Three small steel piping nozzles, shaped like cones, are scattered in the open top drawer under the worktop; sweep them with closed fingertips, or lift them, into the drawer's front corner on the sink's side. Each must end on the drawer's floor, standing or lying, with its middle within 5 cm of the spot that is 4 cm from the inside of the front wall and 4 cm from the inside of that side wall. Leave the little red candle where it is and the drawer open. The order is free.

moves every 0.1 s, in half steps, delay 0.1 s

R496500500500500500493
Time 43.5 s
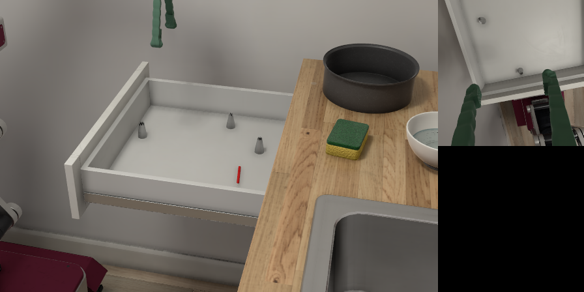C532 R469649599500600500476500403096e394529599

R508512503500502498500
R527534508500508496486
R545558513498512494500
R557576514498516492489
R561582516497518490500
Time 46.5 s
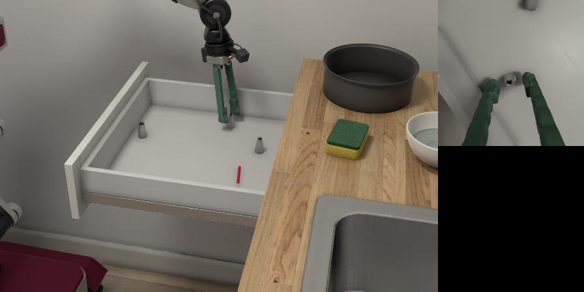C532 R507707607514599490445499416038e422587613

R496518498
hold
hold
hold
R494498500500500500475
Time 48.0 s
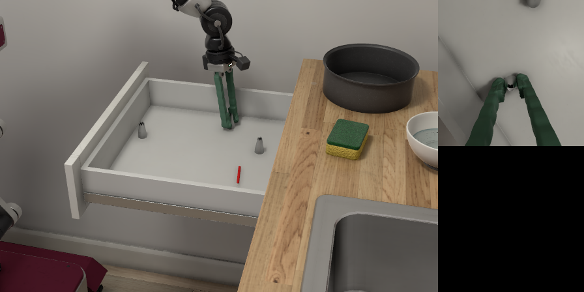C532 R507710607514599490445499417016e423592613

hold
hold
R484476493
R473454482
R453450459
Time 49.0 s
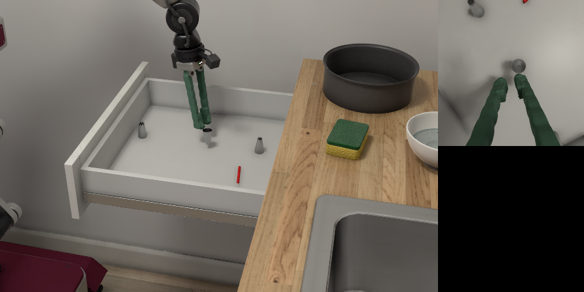C532 R488701588515598490445500416012e419568604

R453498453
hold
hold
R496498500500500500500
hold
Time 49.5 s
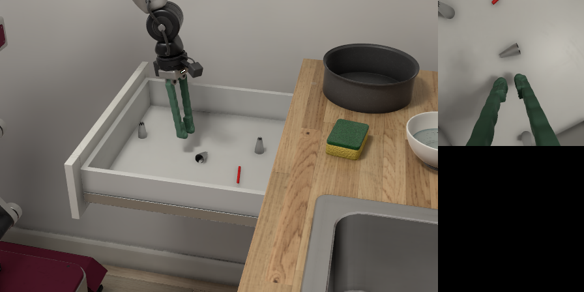C532 R480701580515598490445500416012e417562597

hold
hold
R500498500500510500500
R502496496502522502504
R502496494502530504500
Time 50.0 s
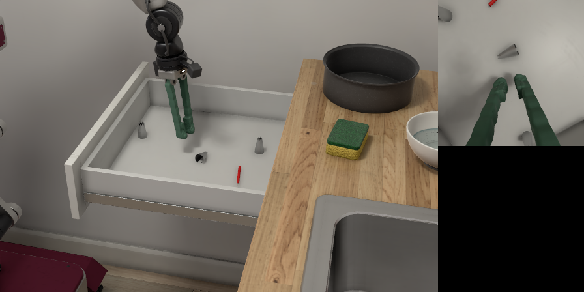C532 R480701579514599490441500419012e417562597

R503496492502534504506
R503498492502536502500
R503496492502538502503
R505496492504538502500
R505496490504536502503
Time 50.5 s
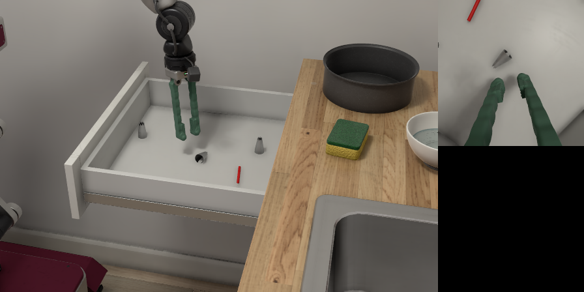C532 R482700577508599489420500440021e418566600

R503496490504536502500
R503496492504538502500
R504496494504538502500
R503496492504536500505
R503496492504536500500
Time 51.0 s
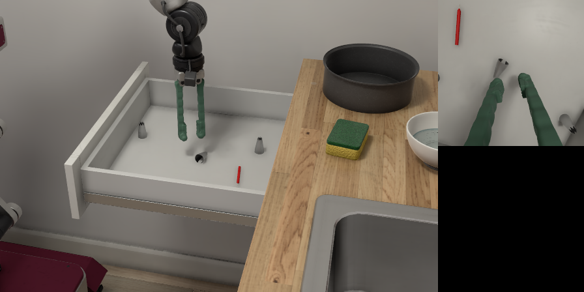C532 R484700574502600492403500475028e420570600

R503496492504538500500
R505496492504538500500
R505496492504536500505
R503496492506536500500
R503496492506538500500
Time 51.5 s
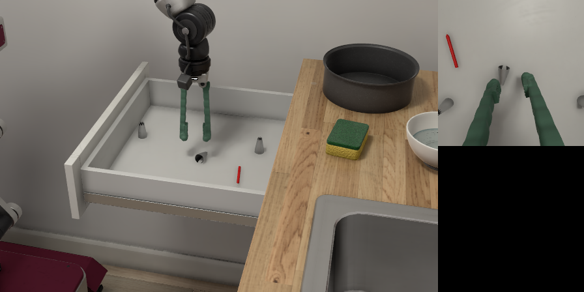C532 R486699572499600495400500506034e421573599

R503496492504538498500
R503496492504536498504
R502496494504530498500
R502498494502524498500
hold
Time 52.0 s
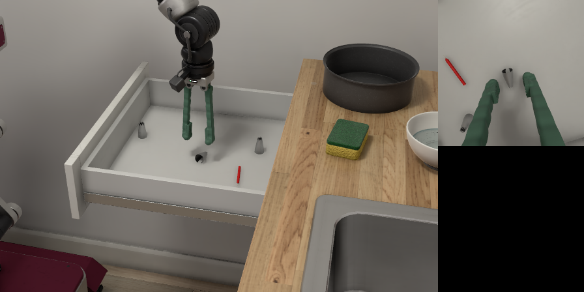C532 R488699570500600500409500541038e422575597

R498498500500504500500
R498496500
hold
hold
hold
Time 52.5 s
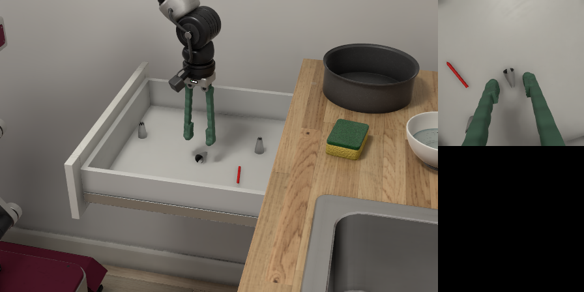C532 R489699569499600500410500544038e422576597

R496524498
R498548496
R498552498
R498540500
R496528500
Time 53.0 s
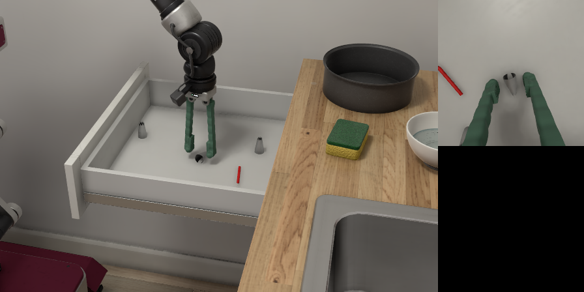C532 R489707569499600500410499544038e423583596

R496518498
hold
R496500500
hold
R496498500500500498477
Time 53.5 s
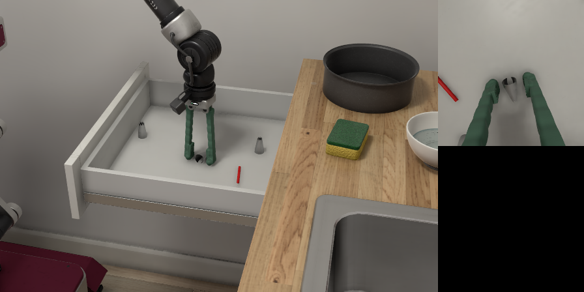C532 R489712569499600500410500544038e424586595

hold
hold
hold
hold
R498500500500500500493
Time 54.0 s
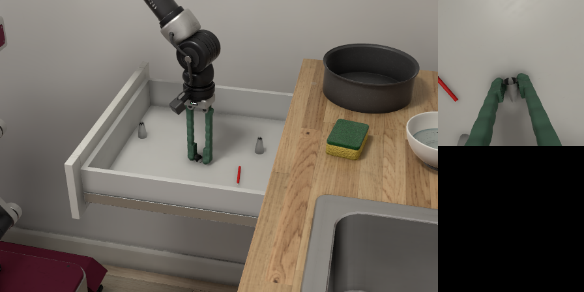C532 R489712569500600500410500544019e424586595

R498500500500500500504
hold
hold
hold
hold
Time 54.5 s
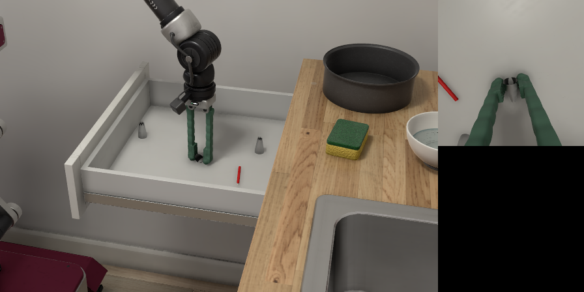C532 R489712569500600500410500544019e424586595

R488476495
R475454488500498500500
R452450471502494500500
R425464455502490500500
R414480445500488500500
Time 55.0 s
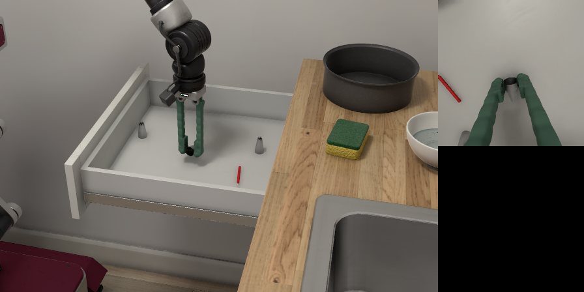C532 R482704565500600500409500541019e422577594

R408490442500488502500
R408498444500488502500
R406502444500488500500
R408506444500488500500
R412510445500490502500
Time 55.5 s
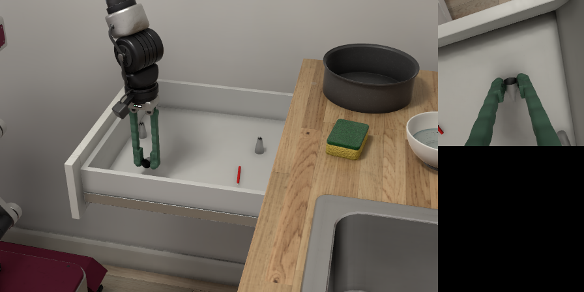C532 R457703549501600500405501530019e416562580

R427518454500492502500
R442524466500492500500
R463526478
R479526487500498500500
R490522495
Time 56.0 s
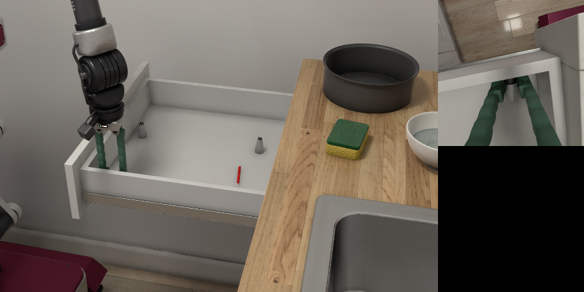C532 R443709539500600500403500524019e412560565

R494514500500500500510
R496506500
hold
hold
hold
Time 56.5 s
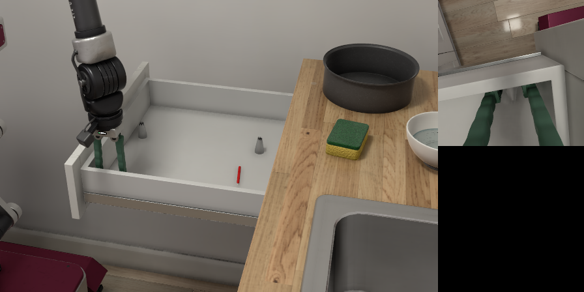C532 R442712539500600500403500524029e413563563

hold
R500470504500496500500
R502440508500492500500
R513430521500480500500
R522442533500468500500
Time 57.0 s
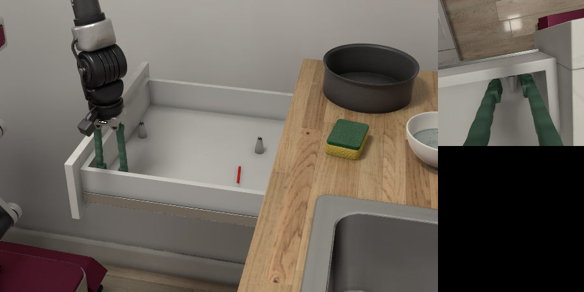C532 R443704540500600500402500519029e411558566

R526462536500462500500
R526478538500462500500
R526486538500462500500
R528488538500462500503
R528490538500462500500
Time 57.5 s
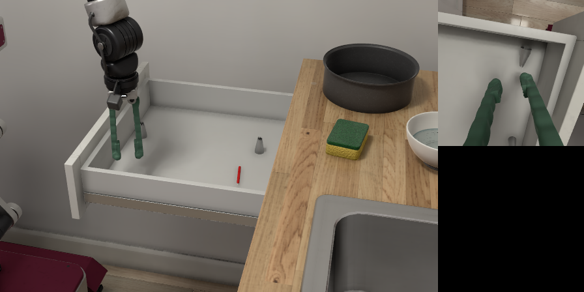C532 R451696550500600500401500484029e410552574

R526490536500462500500
R526488536500462500500
R526488538502462500500
R528488538500462500500
R524490539500462500500
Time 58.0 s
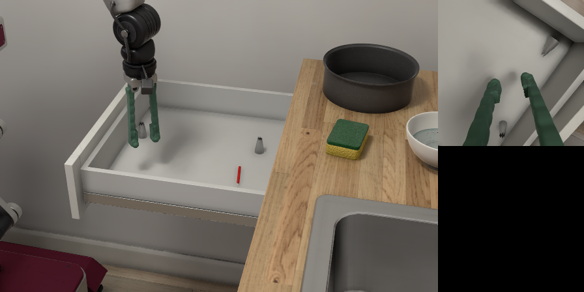C532 R459693560500600500413500450032e411552579

R521492543500462498500
R513494545500462498503
R503496550500460500500
R494502557500462500500
R480508563500462500500
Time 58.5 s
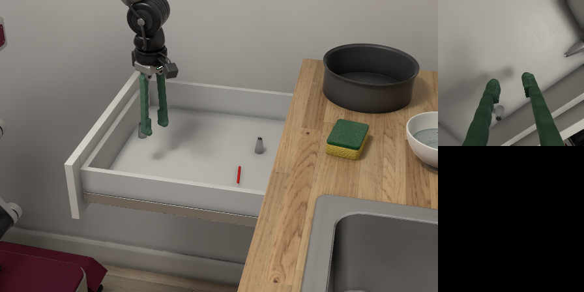C532 R463692573500600500437500422035e411552584

R470512568500462500500
R462514572502462500500
R459516575502464500503
R464514564500468500500
R471512552500474500500
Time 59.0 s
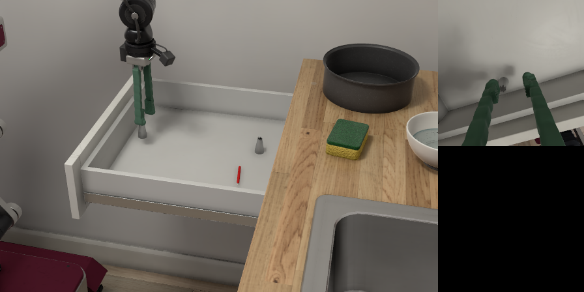C532 R455696591500600500468500405038e411550592

R482506527500486500500
hold
R498498500
hold
hold
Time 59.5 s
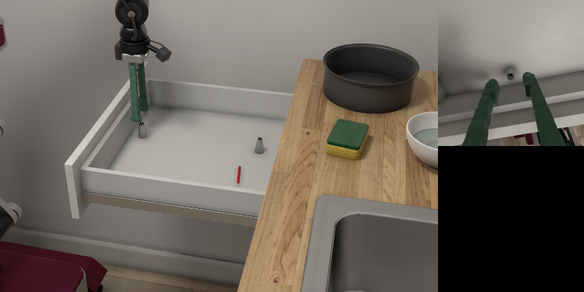C532 R452697596500600500477500403038e411550597

hold
R500524498
R502550496
R500554498
R498542500
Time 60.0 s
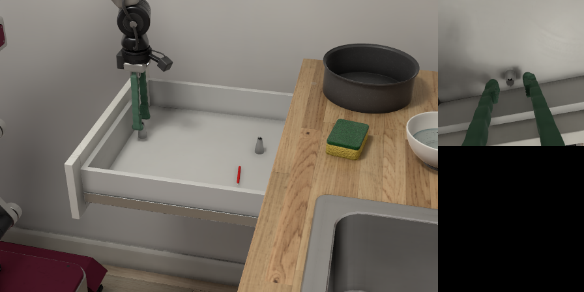C532 R453705596499600500477500403038e413555596

R496528500
R496518500
R500508500
hold
hold
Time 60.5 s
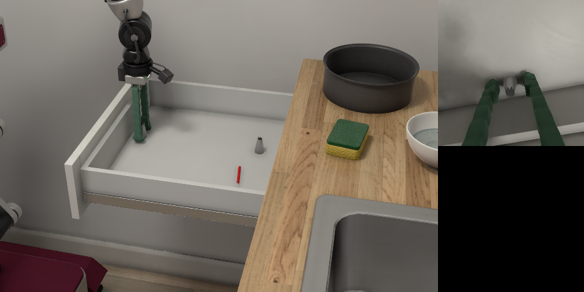C532 R453711596500600500477500403038e417561596

R496498500500500500475
hold
R498500500
hold
hold
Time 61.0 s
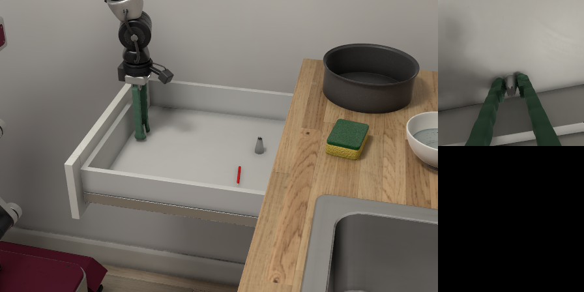C532 R453711596500600500477500403017e417561596

R498500502500500500494
hold
hold
R496500500
R496496498
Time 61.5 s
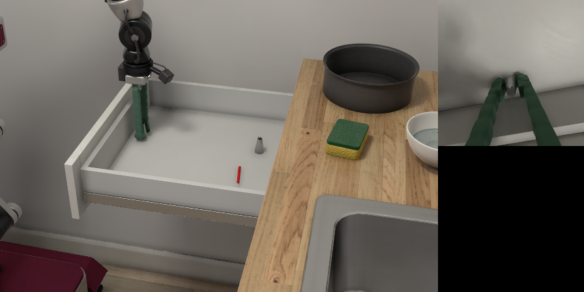C532 R453711596500600500476500403017e417561596

R496478492
R497458480500498498500
R495452448500494500500
R493462420500492500500
R492478404500492500500
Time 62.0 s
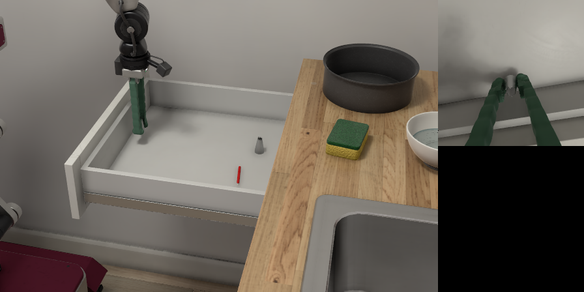C532 R452703588500600500479500402017e414555592

R492490398500490500500
R492496396500490500500
R492502396500490500500
R492506398498490500500
R492510404498492500500
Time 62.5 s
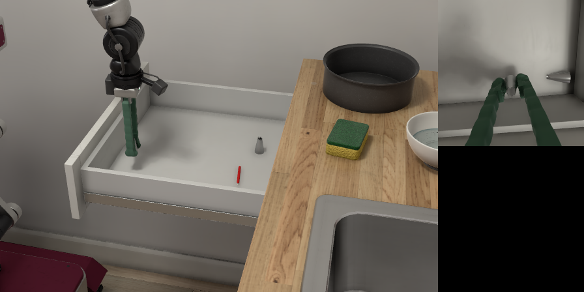C532 R451702560500600500488500401017e410554570

R493518420500492500500
R492524440500494500500
R496526464
R497524482498498498500
R498520492
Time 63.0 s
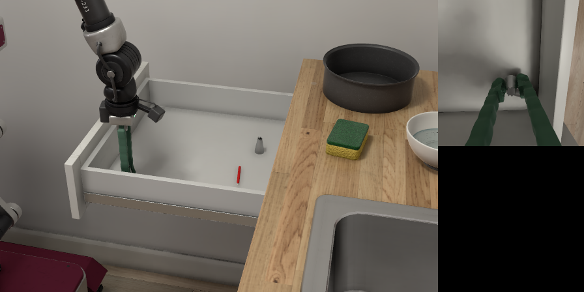C532 R450707543500600500493500400017e408561555

R498514498500500500511
R498506502500500500500
hold
hold
hold
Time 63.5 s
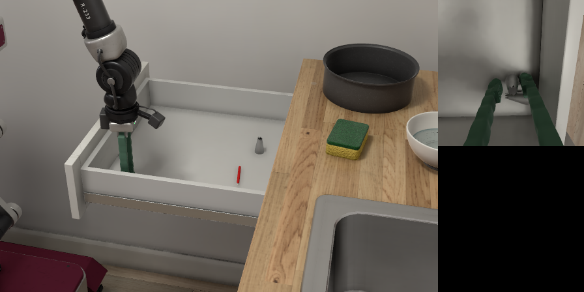C532 R450710543500600500494500400028e409564554

hold
R504470504500502498500
R515442509500504496500
R542436525500510492500
R569450540499516488503
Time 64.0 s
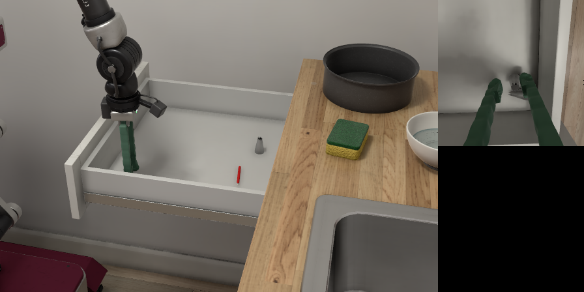C532 R453703544502600500492500400028e407559556

R587472551497518484500
R593488552497520482503
R596496554497520482500
R595498552495520482500
R596498554495522482500
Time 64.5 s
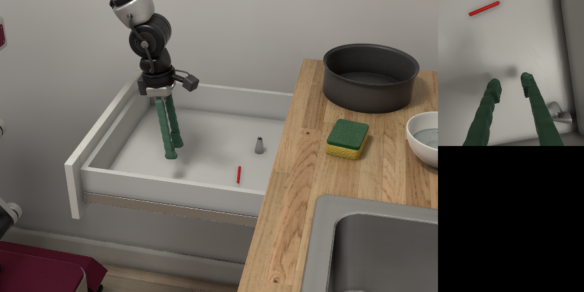C532 R478698557516599496474500403032e412558570

R594498554493522482503
R593498552493520482500
R593498552493520482500
R593498550491520483500
R589496551491520483503
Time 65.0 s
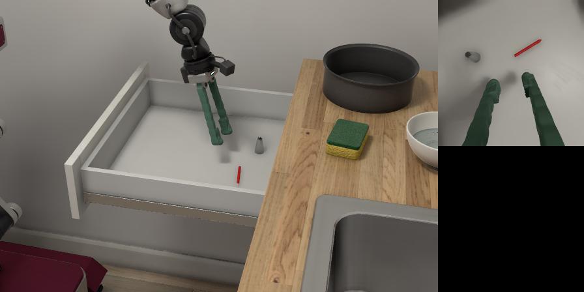C532 R504698571528595486455500411035e420570592

R575496543491518485500
R556496535493514488500
R527498518496508492500
hold
hold
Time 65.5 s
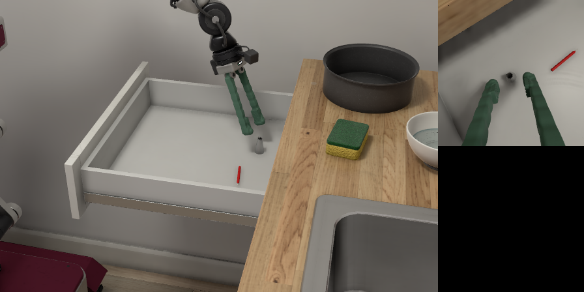C532 R520698580534591476444500417038e423585608

hold
R496498500
hold
R498510498
R504534494
R507550492
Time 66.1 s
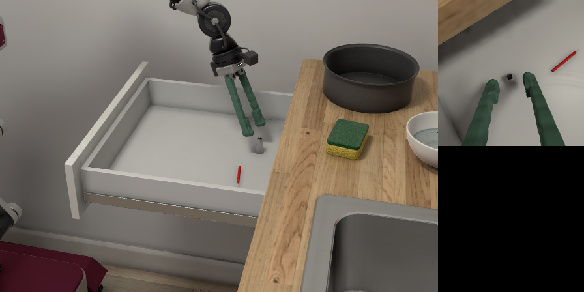C532 R521700580535591476444500417038e423586608

R507544492
R504530494
R500518496
R498510496
hold
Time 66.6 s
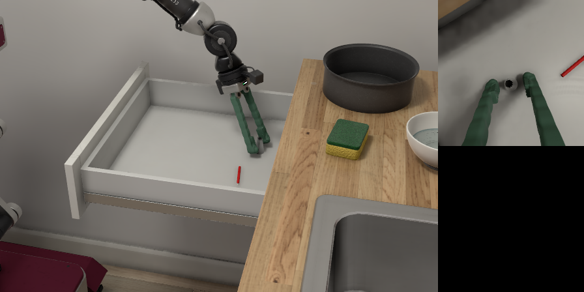C532 R524710578535591476444500417038e425599605

hold
hold
R492496500500500500475
R494498500
hold
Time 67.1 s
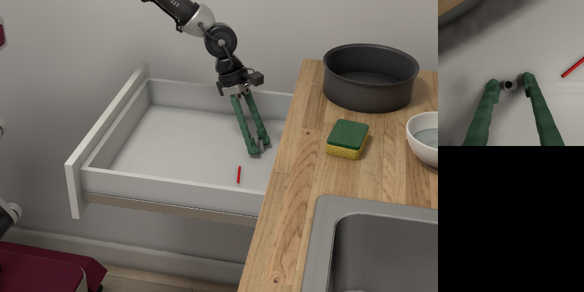C532 R524710578535591476444500417028e425599604

hold
hold
R492498500500500500495
hold
hold
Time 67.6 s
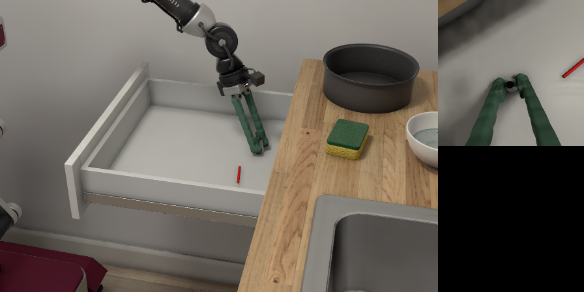C532 R524710578535591476444500417016e425600604

R480476501500502500500
R466456500500506500500
R447448491500518498500
R427464479500530500500
R420478473498536500500
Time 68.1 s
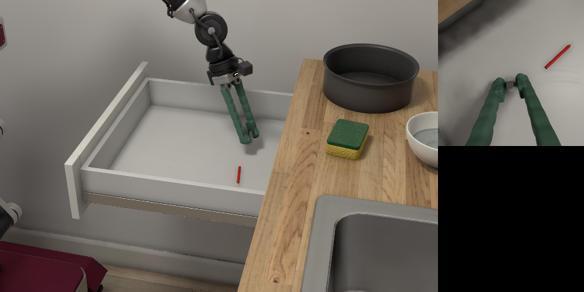C532 R516702577533591474437501422016e423588608

R418490469498538502500
R420498469500538502500
R420500469500538500500
R420498469498538500500
R418498469498536502500
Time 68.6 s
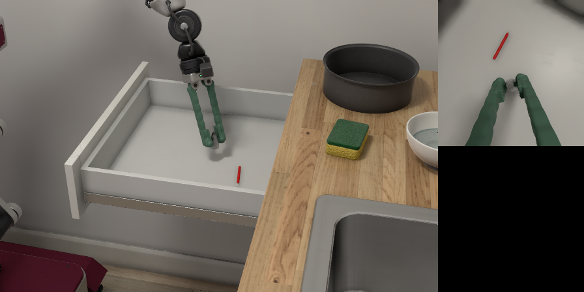C532 R495701568523591464414501449016e419577617

R420498469500536502500
R422498469500538502500
R420498471500538502500
R418498471500536500500
R420498469500536500500
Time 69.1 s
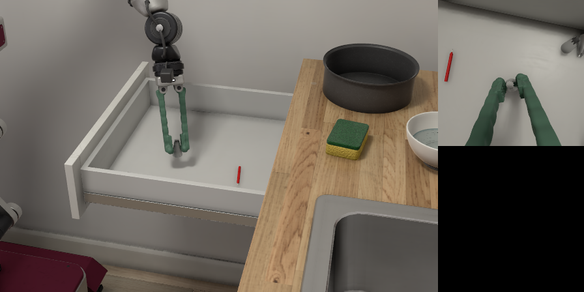C532 R474701560508591459402500480016e417574622

R420498469500538502500
R420502471498538502500
R424506473498534500500
R432516476500530500500
R447524479500524500500
